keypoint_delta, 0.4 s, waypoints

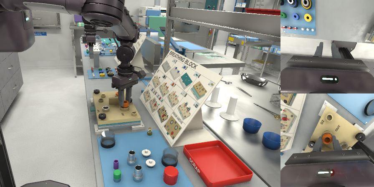R -44 385 782, 0 100 0, -61 0 -79, 32. L -271 300 1197, 0 100 0, 28 0 -96, 27. Base. Camera 1321, 2 40 92, 100 -6 0

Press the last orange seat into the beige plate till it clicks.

R500506500481500477519500525 L500500500 B500500500
